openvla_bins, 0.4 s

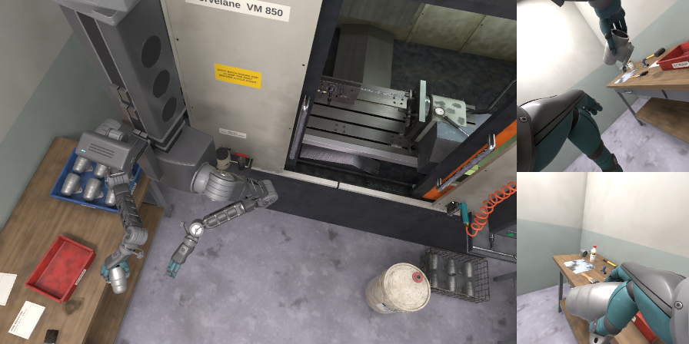R -614 454 1534, -8 81 58, -89 20 -40, 57, tips 14 10 124, 21 83 125, 3 82 126, -13 82 122. L -390 445 1688, -24 72 65, 45 -51 73, 96, tips 15 12 123, 21 -106 124, 4 -106 125, -13 -107 122. Base. Camera 1877, 4 -44 -90

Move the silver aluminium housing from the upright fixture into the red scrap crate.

60 127 150 105 152 144 113 128 128 128 128 128 128 128 128 128 129 127 128 128 128 128 128 128 128 255 128 128 128 128 128 128 128 128 128 128 128 128 128 128 128
